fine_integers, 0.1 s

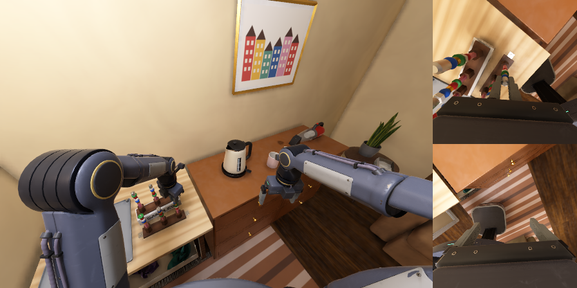R 364 -254 1063, 0 0 -100, 0 -100 0, 110. L 455 170 960, 1 -1 -100, -58 -81 0, 15. Base. Camera 60 -5 1568, 80 -4 -60, -5 -100 0
36432,-25393,106269,31376,-43,59,11000,45476,16985,95976,29881,-9630,166,1467,0,0,0

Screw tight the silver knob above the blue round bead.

36431,-25390,106272,31362,-43,59,11000,45470,17059,95941,26999,-16297,68,0,13,-11,-4
